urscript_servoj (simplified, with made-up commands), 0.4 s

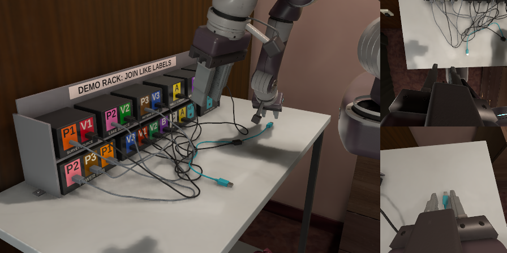R joints -4 41 51 77 -84 46 165, 431 -322 53, 11 -71 -69, -99 -16 1, 32. L joints 28 -6 19 127 25 29 -61, 349 292 294, 29 -7 -95, -21 -98 1, 30. Torso joints 850. Base. Camera 42 852 490, 48 -79 -38, -85 -52 1
right: servoj([-0.0733, 0.7161, 0.8883, 1.3488, -1.4676, 0.8065, 2.8725])
right: rq_move(167)
left: servoj([0.4930, -0.1097, 0.3372, 2.2184, 0.4311, 0.5039, -1.0677])
left: rq_move(173)
set_torso([0.850])
set_base([0.000, 0.000, 0.0000])

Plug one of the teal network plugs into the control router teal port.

right: servoj([-0.0718, 0.8119, 0.8020, 1.2829, -1.2671, 0.8451, 2.7980])
set_base([0.000, 0.000, 0.0003])
